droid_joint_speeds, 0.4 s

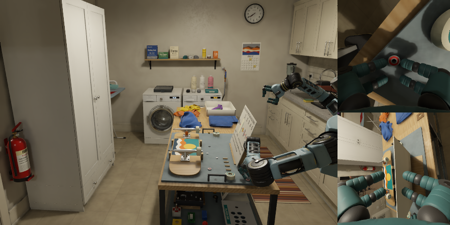R joints 111 59 -74 115 -109 86 33, 541 -228 392, 79 0 -61, -57 -36 -74, 30, tips 19 -23 109, 19 23 109, -19 23 109, -19 -23 109. L joints 61 44 -73 111 69 -93 -123, 424 146 8, 0 0 -100, 99 -11 0, 22, tips 19 19 109, 19 -19 109, -19 -19 109, -19 19 109. Torso joints 693. Base. Camera -113 1338 738, 67 -69 -26, -72 -69 -1

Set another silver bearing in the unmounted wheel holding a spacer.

[0.00, 0.00, 0.00, 0.00, 0.00, 0.00, 0.00, 0.73, 0.000, 0.000, 0.000, 0.000, 0.000, 0.000, 0.000, 0.000, 0.000, 0.000, 0.000, 0.000, 0.01, -0.02, -0.01, -0.01, -0.01, -0.02, 0.01, 0.91, 0.000, -0.017, 0.000, 0.000, 0.017, 0.000, 0.000, 0.016, 0.000, 0.000, -0.017, 0.000, 0.000, 0.000, 0.000, 0.000]
